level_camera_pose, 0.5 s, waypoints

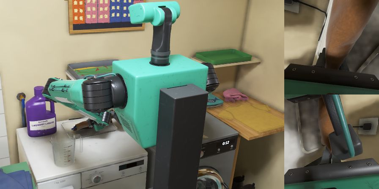R -135 901 1850, -56 54 63, -38 -84 38, 4. L -267 937 1814, -48 53 70, 38 84 -38, 26. Base. Camera 991, 2 38 93, 100 -5 0
R466725713444554563462416538004 L433734703452553570538584462026 B500500500

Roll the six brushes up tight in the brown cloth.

R465727716443553562463416538005 L431735707451553569538584461024
